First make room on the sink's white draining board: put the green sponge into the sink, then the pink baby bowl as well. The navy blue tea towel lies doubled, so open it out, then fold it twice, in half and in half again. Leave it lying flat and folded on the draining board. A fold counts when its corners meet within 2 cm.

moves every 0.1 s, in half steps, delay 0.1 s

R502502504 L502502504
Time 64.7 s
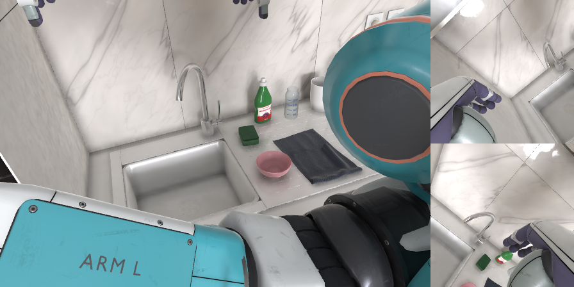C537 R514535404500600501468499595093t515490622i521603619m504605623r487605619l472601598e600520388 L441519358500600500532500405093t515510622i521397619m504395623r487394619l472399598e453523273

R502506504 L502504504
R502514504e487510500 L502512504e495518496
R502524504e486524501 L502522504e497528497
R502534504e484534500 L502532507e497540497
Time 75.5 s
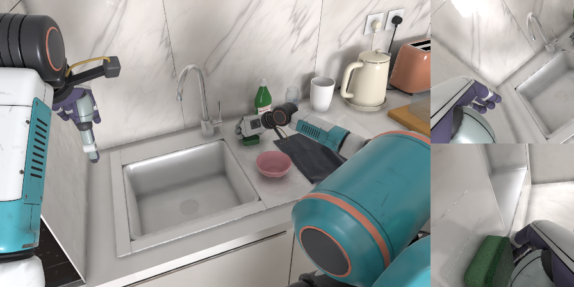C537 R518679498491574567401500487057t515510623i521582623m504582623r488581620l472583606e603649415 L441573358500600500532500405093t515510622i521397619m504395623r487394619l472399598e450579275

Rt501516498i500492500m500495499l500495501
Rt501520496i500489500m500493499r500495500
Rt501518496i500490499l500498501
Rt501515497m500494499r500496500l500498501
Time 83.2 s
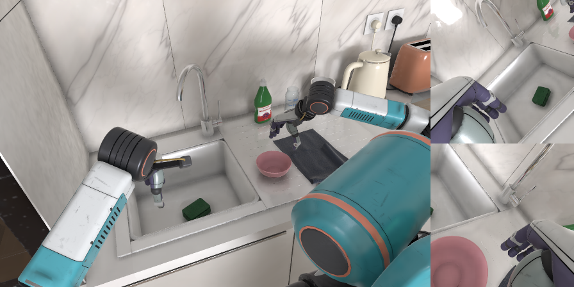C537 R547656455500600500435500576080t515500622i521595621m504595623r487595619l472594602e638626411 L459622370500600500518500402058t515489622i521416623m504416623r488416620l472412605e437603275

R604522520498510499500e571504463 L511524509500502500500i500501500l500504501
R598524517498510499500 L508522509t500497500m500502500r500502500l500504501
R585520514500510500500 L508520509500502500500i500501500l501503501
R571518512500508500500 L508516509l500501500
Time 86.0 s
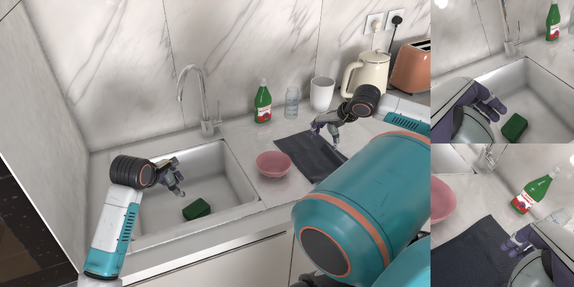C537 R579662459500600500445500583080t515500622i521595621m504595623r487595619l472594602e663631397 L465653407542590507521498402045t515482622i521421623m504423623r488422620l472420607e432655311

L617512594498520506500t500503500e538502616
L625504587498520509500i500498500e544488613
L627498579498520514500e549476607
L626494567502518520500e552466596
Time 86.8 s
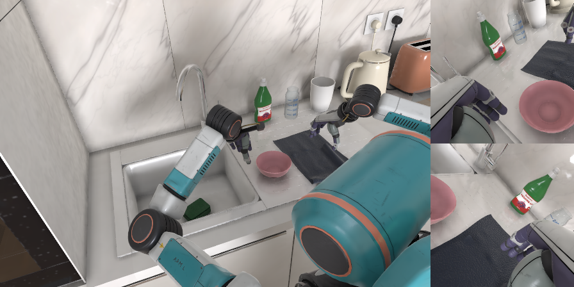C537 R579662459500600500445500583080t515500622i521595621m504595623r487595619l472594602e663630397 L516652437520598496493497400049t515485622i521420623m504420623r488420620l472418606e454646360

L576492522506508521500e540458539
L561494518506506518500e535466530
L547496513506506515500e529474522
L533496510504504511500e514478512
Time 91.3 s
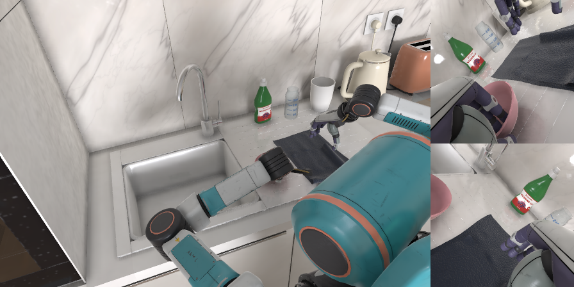C537 R579662459500600500445500583080t515500622i521595621m504595623r487595619l472594602e663631397 L538675432503598517486517402010t515465622i521437623m504443623r488448620l472442608e462653365

Lt500496500i500503499m500505500l500503500
Lt500495500l500503499
Lt500496499i500498501m500500499r500498499l501500500
Lt502486494i500503499m500502498l500499500
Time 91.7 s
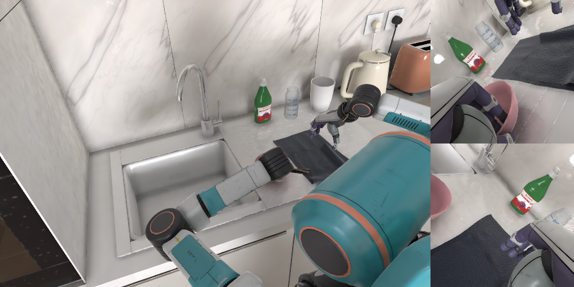C537 R579662459500600500445500583080t515500622i521595621m504595623r487595619l472594602e663631397 L538675432503598517486517402004t515462622i521439622m504448623r488448620l472445607e462653365

Lt503478489i500510497m500506497
Lt503478488i499514496m500508496r500503499
Lt502479489m500509496r500503499
Lm501509496l500501500
Lt502479489i500513496
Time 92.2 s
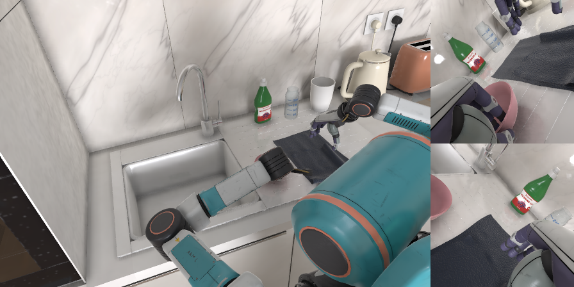C537 R579662459500600500445500583080t515500622i521595621m504595623r487595619l472594602e663631397 L538675432503598517486518403000t516459621i520440622m503448622r488447619l472444607e462653365

Lt502478489
L502492504e493486496
L502468504
L495442506
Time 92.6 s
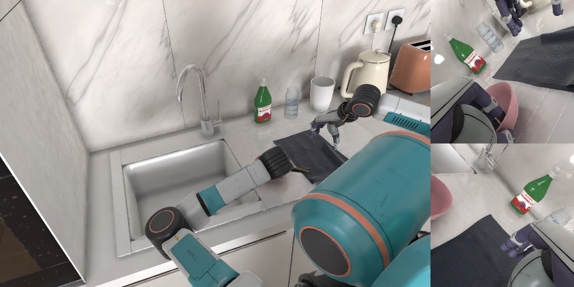C537 R579662459500600500445500583080t515500622i521595621m504595623r487595619l472594602e663631397 L538673433503598517486517402000t516459621i520440622m505448622r488447619l473445607e462652365

L484422510
L460426511500498500500t500478489i500514496l500502500
L430450512500494500500
L409476512499490502500
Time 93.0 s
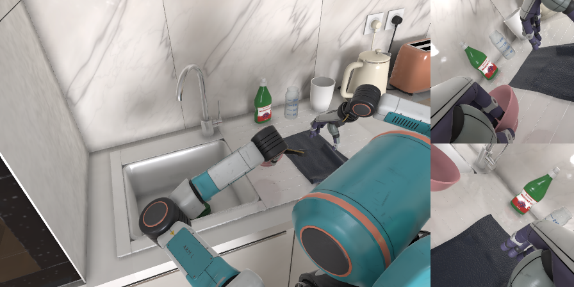C537 R579662459500600500445500583080t515500622i521595621m504595623r487595619l472594602e663631397 L531658434503598517487518402000t516458621i521440622m505448622r488447619l473445607e460644366

L399494511499490502500e444492445
L399504511500490500500e444496439
L400506510500490500500
L400508510500490500500
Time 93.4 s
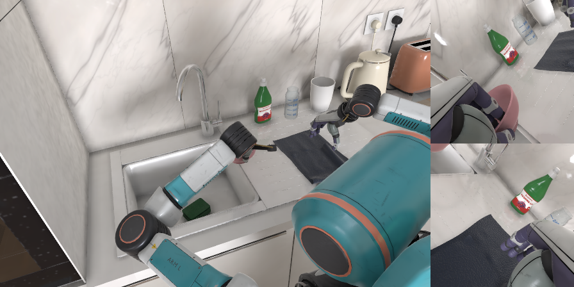C537 R579662459500600500445500583080t515500622i521595621m504595623r487595619l472594602e663630397 L509656436501599517495517402000t516459621i521440622m505448622r488447619l473445607e449642356

L399506511500490500500t499479489r501503499
L397506510499490502500
L397506510499490502500
L399506511499490502500
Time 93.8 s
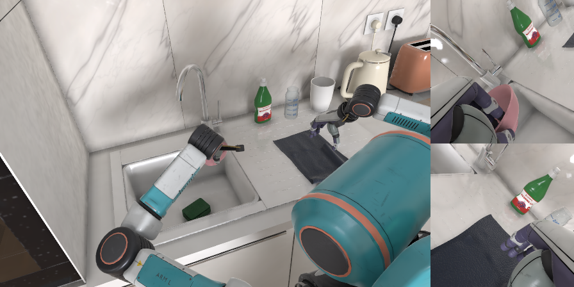C537 R579662459500600500445500583080t515500622i521595621m504595623r487595619l472594602e663630397 L486657438500599517502517401000t516459621i521440622m505448622r488448619l473445607e442643345

L399506511500490500500e475492455
L400508510500490500500
L400514510500488500500
L404530511499490502500
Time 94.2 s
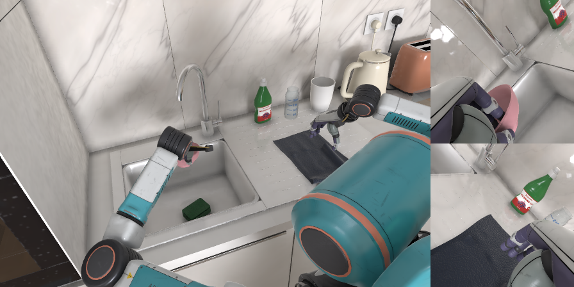C537 R579662459500600500445500583080t515500622i521595621m504595623r487595619l472594602e663631397 L463659439499599516510516402000t516459621i521440622m505448622r488448619l473445607e437642337

L413548510499492502500
L427568509497494500500
L441582508497498500500
L454592508497500500500t498479490
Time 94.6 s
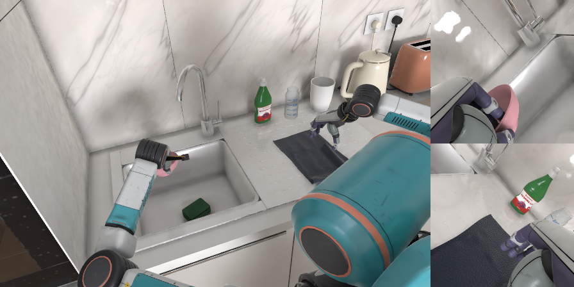C537 R579662459500600500445500583080t515500622i521595621m504595623r487595619l472594602e663631397 L445670441498599514515514402000t516459621i521440622m505448622r488448619l473445607e436645333

L462598507496500499500e500526487
L472600505
L478602505497500500500
L483600504
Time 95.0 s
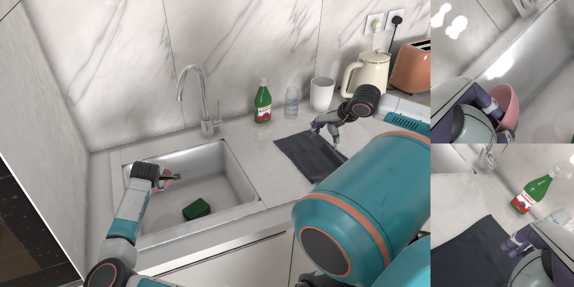C537 R579662459500600500445500583080t515500622i521595621m504595623r487595619l472594602e663631397 L436692442499599511515511402000t516459621i521441622m505449622r488448619l473445607e436651331

L492596504499498502500
L499586502
L502572501
L502554501
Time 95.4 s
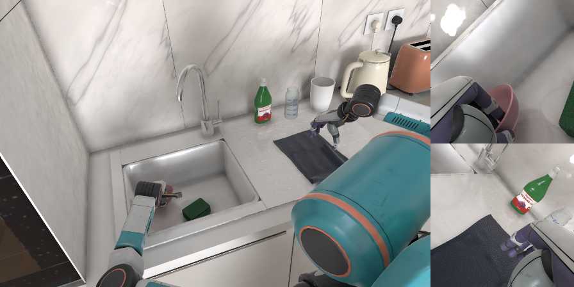C537 R579662459500600500445500583080t515500622i521595621m504595623r487595619l472594602e663631397 L435711442498599510516511402000t516459621i521441622m505449622r488448619l473445607e439659332

L502538501
L503524503
hold
hold
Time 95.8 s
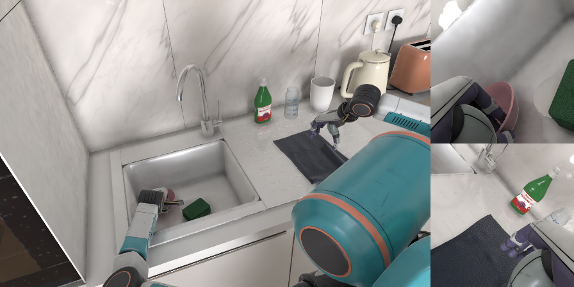C537 R579662459500600500445500583080t515500622i521595621m504595623r487595619l472594602e663631397 L435718442498599511516511402000t516460622i521442622m505449622r488448619l473446607e441663332

hold
Lt498488495i500506498m500503498r500501500
Lt500501500i500501500m500500499r500501500
Li500499500m500499500r500499500l500499500
hold
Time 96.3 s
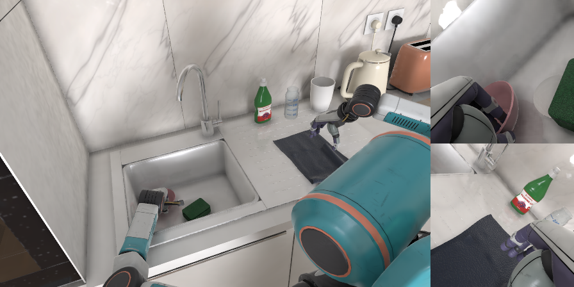C537 R579662459500600500445500583080t515500622i521595621m504595623r487595619l472594602e663631397 L435718442498599511516511402003t516462622i521441622m505448622r488448619l473446607e441663332

Lt500500499i500499500m500499500r500498500l500498500
Li500499500m500498500r500498500l500498500
Lt499505499i500495500m500495500r500495500l500495501
Lt499509500i500491501m500489501r500489500l499489501
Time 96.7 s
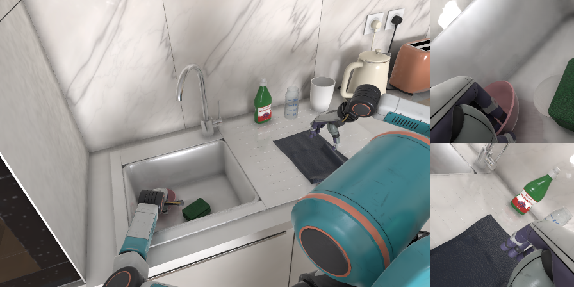C537 R579662459500600500445500583080t515500622i521595621m504595623r487595619l472594602e663631397 L435718442498599511516511402005t516463621i521439622m505446622r488445619l473444607e441663332

Lt499511501i500489501m500486501r500491500l499489501
Lt500509500i500491500m500487500r500488500l500491500
Lt500506500i500496500l500493500
Lt500503500i500500499r499494500l500494500
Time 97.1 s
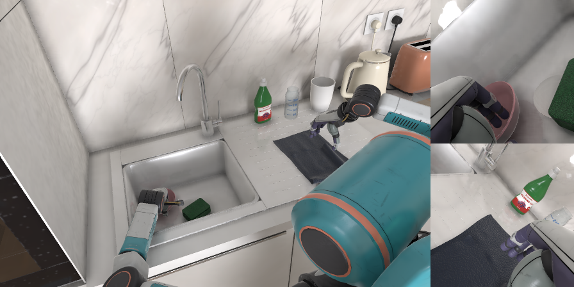C537 R579662459500600500445500583080t515500622i521595621m504595623r487595619l472594602e663631397 L435718442498599511516511402030t515474622i521427623m505431623r488432619l473431608e441663332

Li500502500
hold
hold
hold
L500480503e491484495
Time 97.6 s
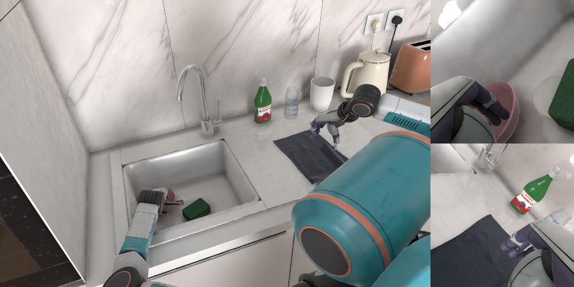C537 R579662459500600500445500583080t515500622i521595621m504595623r487595619l472594602e663631397 L435718442498599511516511402033t515476622i521429623m505429622r487428619l473426608e441663332

L500456503
L502430501
L504416501
L502406501
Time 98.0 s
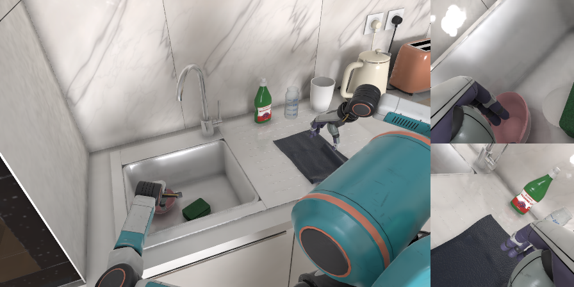C537 R579662459500600500445500583080t515500622i521595621m504595623r487595619l472594602e663631397 L435707442498599511516511402033t515476622i521429623m505429622r487428619l473426608e439659332

L504404501498504499500
L506402502496510499500
L510402503492518501500e495454512
L516404500490524499500e497450519
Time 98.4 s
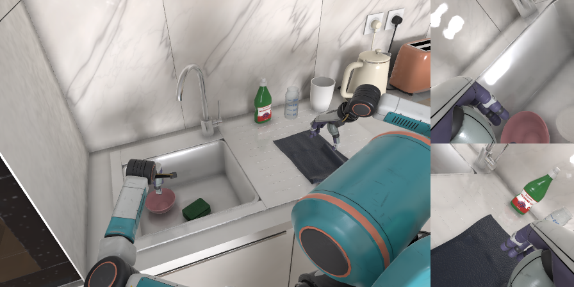C537 R579662459500600500445500583080t515500622i521595621m504595623r487595619l472594602e663631397 L435685441499600509511509401033t515476622i521429623m505429622r487428619l473426608e437651332

L518406497490524499500
L526414488490526499500
L536422478490528499500
L544434469494530500500
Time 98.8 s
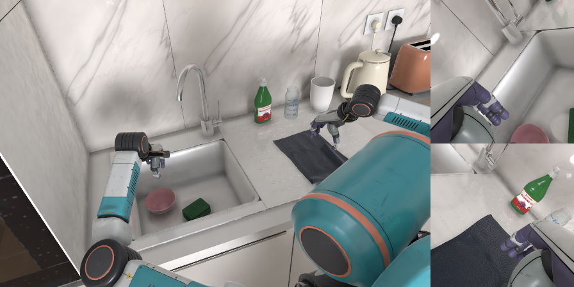C537 R579662459500600500445500583080t515500622i521595621m504595623r487595619l472594602e663631397 L440664439500600502491502400033t515476622i521429623m505429622r487428619l473426608e437641337

L549448463497532500500
L556462456498534499500
L562470448500534500500
L564474446500532500500
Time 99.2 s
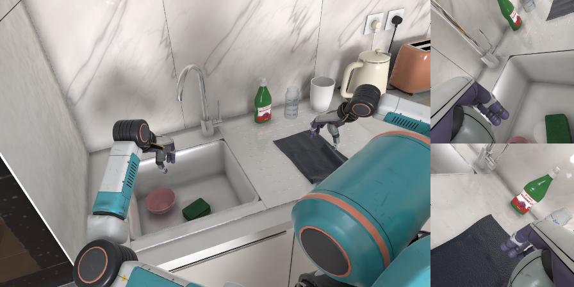C537 R579662459500600500445500583080t515500622i521595621m504595623r487595619l472594602e663631397 L452653429500600500467500406033t515476622i521429623m505429622r487428619l473426608e436637335

L561476449498530499500
L552482457498528499500e491492479
L543486468498522499500e493494481
L531490476498516499500e494496485
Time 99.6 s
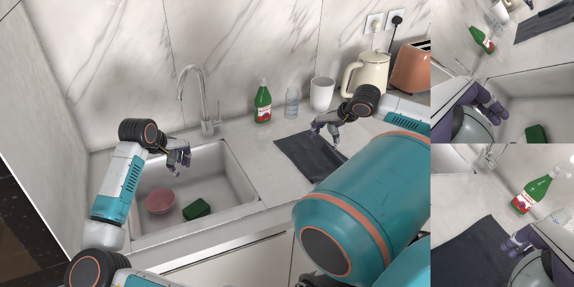C537 R579662459500600500445500583080t515500622i521595621m504595623r487595619l472594602e663631397 L464648418499600501447500415033t515476622i521429623m505429622r487428619l473426608e433636330

L521494484498510499500
L514498493498506499500
hold
hold
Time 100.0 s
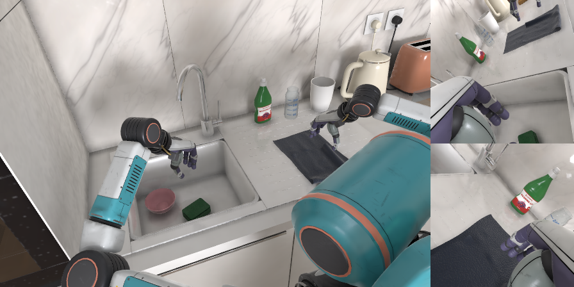C537 R579662459500600500445500583080t515500622i521595621m504595623r487595619l472594602e663630397 L468646415500600500441500419033t515476622i521429623m505429622r487428619l473426608e433636329

hold
E492498
E468492
E436483
E407475
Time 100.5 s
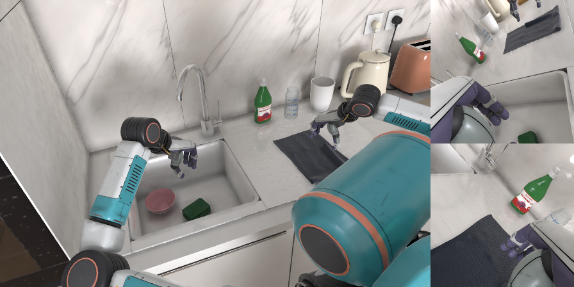C537 R579662459500600500445500583080t515500622i521595621m504595623r487595619l472594602e663631397 L468646415500600500441500419033t515476622i521429623m505429622r487428619l473426608e433636329

E392471
E397472
E421479
hold
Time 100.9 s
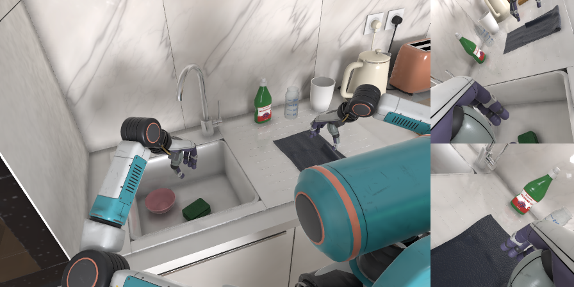C537 R579662459500600500445500583080t515500622i521595621m504595623r487595619l472594602e663630397 L468646415500600500441500419033t515476622i521429623m505429622r487428619l473426608e433636329

hold
hold
hold
hold
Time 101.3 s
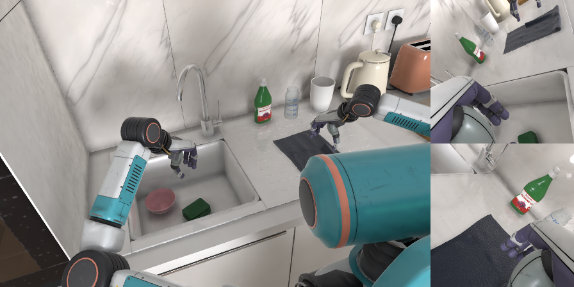C537 R579662459500600500445500583080t515500622i521595621m504595623r487595619l472594602e663630397 L468646415500600500441500419033t515476622i521429623m505429622r487428619l473426608e433636329

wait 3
Rt500499500i500502499m500501500r500496501
Rt500495501i501505499m501504501r500479499l501489503
Rt500492500i502507498m502508500r501456487l504464501
Rt500492500i502506498m502508500r503446465l508447484
Rr504462466l508455470
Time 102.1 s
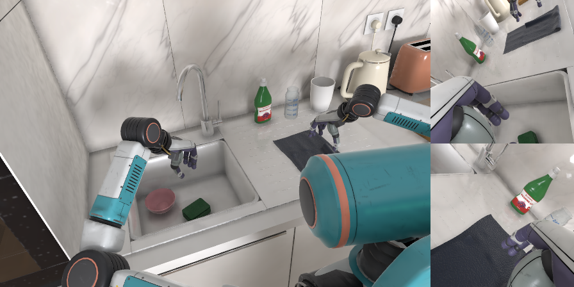C537 R579662459500600500445500583090t515495623i522600620m505599623r487571617l473579606e663630397 L468646415500600500441500419033t515476622i521429623m505429622r487428619l473426608e433636329

Rm501503500r502483478l506475469
Rr501496493
Rr500499497l502498493
R502506502500496500500t500501500r501498494l501499497
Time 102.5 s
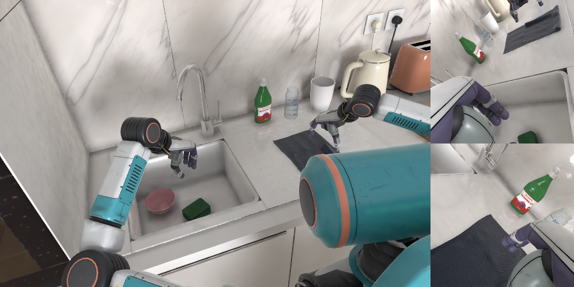C537 R579662459500600500445500583093t515490622i523603619m506605623r491533584l481533574e663630397 L468646415500600500441500419033t515476622i521429623m505429622r487428619l473426608e433636329

R502514502500490500500t500506501i500498501m500497500l501500498
R504526502500484500500t500501500i500499500m500499500r500499496l500500499
R504536500500478500500t500503500i500497501m500496500
R504542498498474500500t500502499i500496501m500495500
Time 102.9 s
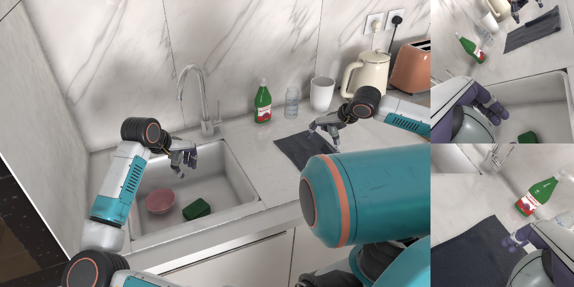C537 R579665459500600500439500579093t515493623i523602620m506604623r492532579l482532570e663632396 L467646415500600500441500419033t515476622i521429623m505429622r487428619l473426608e433636329

R504544500500472500500t500503499i500496501
R502542500500474502500t500503500m500495500
R502534502500478502500t500505500i501495501m500495500
R502528502500484500500t500505500i501495502m500495500
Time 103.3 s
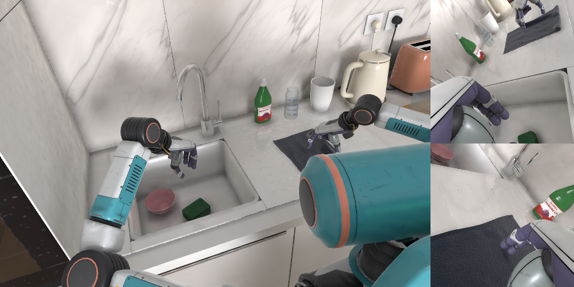C537 R580674458500600500424500565087t515496622i523598621m506598623r491532579l482532570e664635395 L468646415500600500441500419033t515476622i521429623m505429622r487428619l473426608e433636329

R502528502t500504500i500496501
R502522502498498500500i500497501m500499500
R502514502t500502500i500499500m500499500
R502506502500500500500
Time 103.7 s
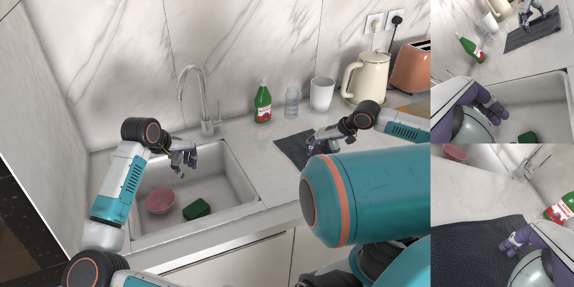C537 R580679458500600500419501559077t515501622i524593622m506594623r491532579l482532570e664637395 L468646415500600500441500419033t515476622i521429623m505429622r487428619l473426608e433636329

hold
hold
R502504502
R502506502
R502508502
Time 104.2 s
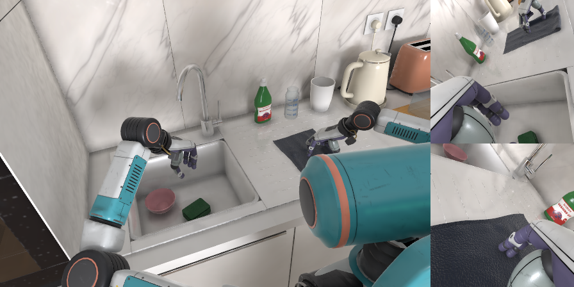C537 R580679458500600500419500559075t515503622i524592622m506593623r491532579l482532570e664637395 L468646415500600500441500419033t515476622i521429623m505429622r487428619l473426608e433636329

R502510504
R502510504
R500510502
R500508502e498494502
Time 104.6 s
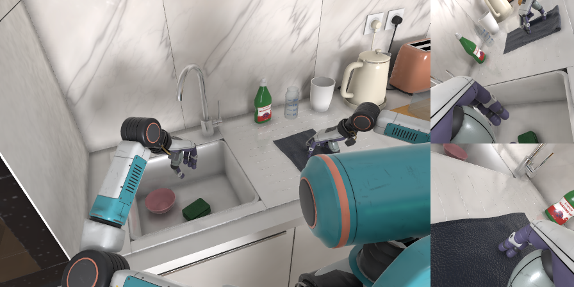C537 R580680458500600500419501559075t515503622i524592622m506593623r491532579l482532570e664637395 L468646415500600500441500419033t515476622i521429623m505429622r487428619l473426608e433636329

R502510502e500490502
R502512504e498500502
R502504504e498500502
hold
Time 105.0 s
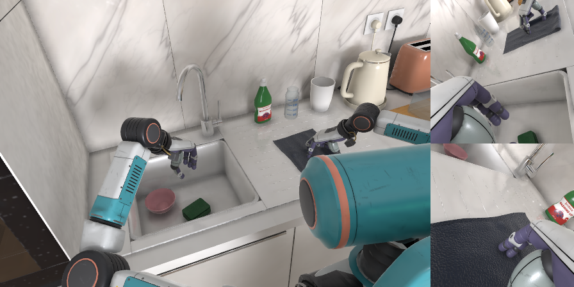C537 R580681458501600500419500559075t515502622i524592622m506593623r491532579l482532570e664637395 L467646415500600500441500419033t515476622i521429623m505429622r487428619l473426608e433636329

hold
Rt500501500
R502504502
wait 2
R498506504500508500500
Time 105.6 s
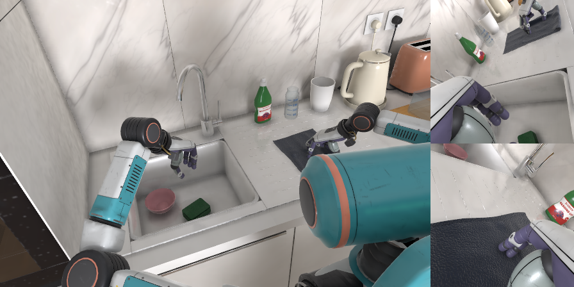C537 R580681458501600500419501559075t515503622i524592622m506593623r491532579l482532570e664636395 L468646415500600500441500419033t515476622i521429623m505429622r487428619l473426608e433636329

R494508504500520500500
R486508503498528500500
R476510504498532500500
R467510505500536500500
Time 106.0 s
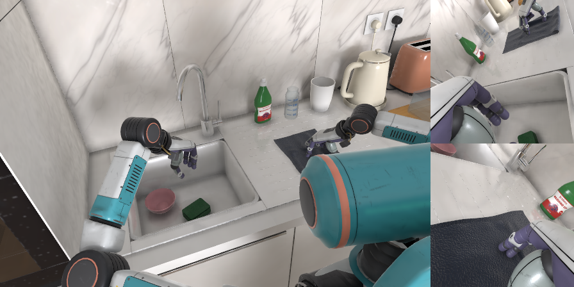C537 R578681458501600499428501569074t514503622i524592622m506593623r491532579l482532570e664636396 L468646415500600500441500419033t515476622i521429623m505429622r487428619l473426608e433636329

R461510505500536500500
R461510507500536500500
R465510505500536500500
R470510504500536500500
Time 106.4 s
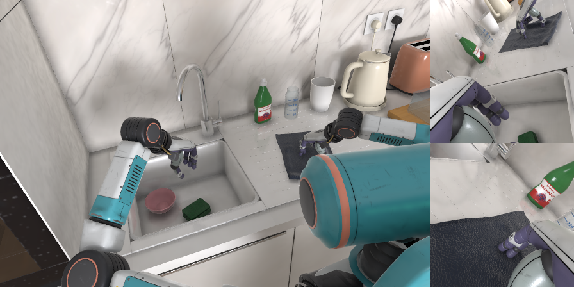C537 R570681459500600500449500586074t514503622i524592622m506592623r491532579l482532570e657637401 L468646415500600500441500419033t515476622i521429623m505429622r487428619l473426608e433636329

R470510504498536500500t502500500e456494529
R470510504498536500500e452496528
R470510504500536500500e448502528
R470510502500536500500
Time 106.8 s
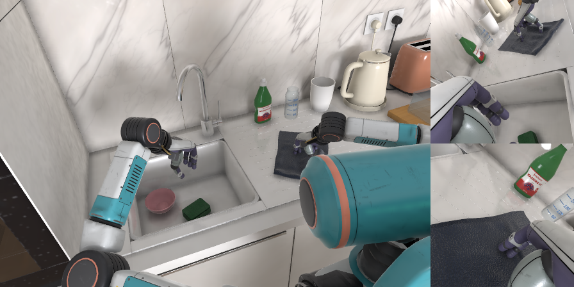C537 R563681460500600499473501596074t515503622i524592622m506593623r491532579l482532570e649637406 L468646415500600500441500419033t515476622i521429623m505429622r487428619l473426608e433636329

R470510502498536500500
R462510499498536500500t501500501
R454510494498536500500
R447510490498534498500
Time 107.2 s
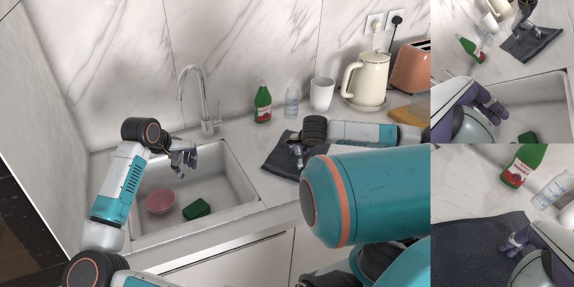C537 R556681459499600500500500600075t515503622i524592622m506593623r491532579l482532570e637637411 L468646415500600500441500419033t515476622i521429623m505429622r487428619l473426608e433636329

R443512487498534498500
R441512485500534500500
R443512483500532500500e409498513
R443512481498532500500t502500500
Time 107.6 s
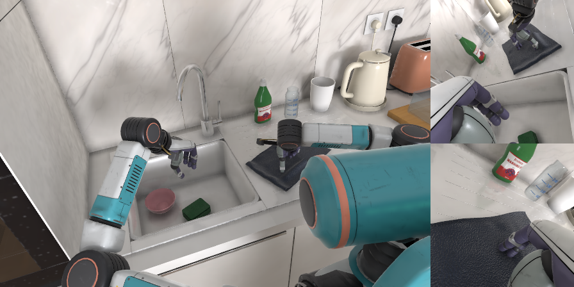C537 R544680456499600500526500597075t515502622i524592622m506594623r491532579l482532570e620638416 L468646415500600500441500419033t515476622i521429623m505429622r487428619l473426608e433636329

R441512481498532500500e409498503
R441512481498532500500m501498501e410484499
R443512481500532500500e410468495
R451512486500526500500m501496501e420466492
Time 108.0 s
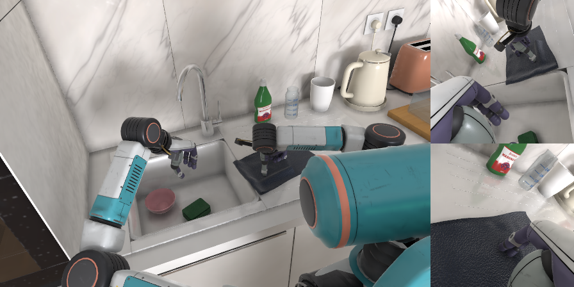C537 R531680452499600499548501588076t515502622i524592622m506595623r491532579l482532570e602636417 L468646415500600500441500419033t515476622i521429623m505429622r487428619l473426608e433636329

R463512489498520500500t501500499e437474491
R480512494498512500500m500496500e460486493
Re480496496
Rm499496500
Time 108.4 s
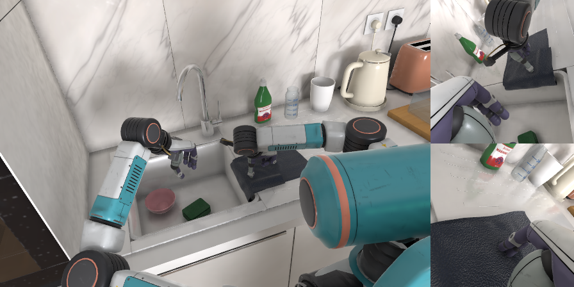C537 R523680450500600500561500579075t516503621i524592622m507594623r491532579l482532570e590630415 L467646415500600500441500419033t515476622i521429623m505429622r487428619l473426608e433636329

R500510502m499496500
Rt500500501
hold
Rt499500501
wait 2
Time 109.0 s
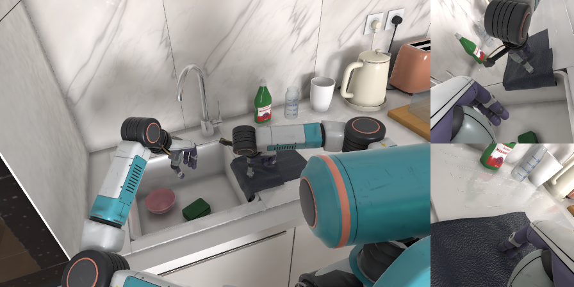C537 R523680450500600500561500579074t516503622i524592622m506591623r491532579l482532570e590630415 L468646415500600500441500419033t515476622i521429623m505429622r487428619l473426608e433636329

R506490502m500499500e494482500
R512470505498498500500e502470500
R523468512500486500500m500501500e528470502
R537484515500474500500m500502500
